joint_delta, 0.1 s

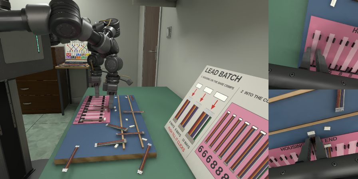R joints 100 -19 -123 66 -61 28 -20, 507 77 36, -9 -3 -100, 30 -95 0, 13. L joints 103 28 -123 134 -62 -9 28, 377 213 35, 0 0 -100, 31 -95 0, 13. Torso joints 644. Camera 750 -638 339, -16 95 -28, 98 18 2

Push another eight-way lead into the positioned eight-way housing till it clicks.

R499495495488501500495487
